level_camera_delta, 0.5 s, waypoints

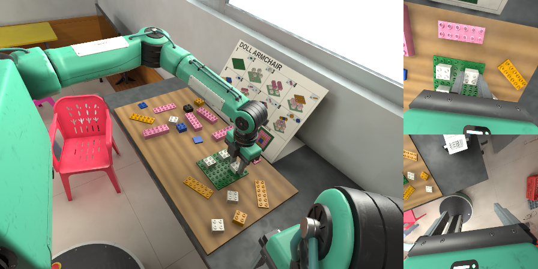R 138 374 71, 0 100 0, 39 0 -92, 110. L 163 601 495, 1 100 1, 55 0 -84, 31. Base. Camera 642, 5 69 72, 100 -8 0

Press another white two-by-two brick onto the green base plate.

R500500500500500500500 L499501497500499501469 B500500500
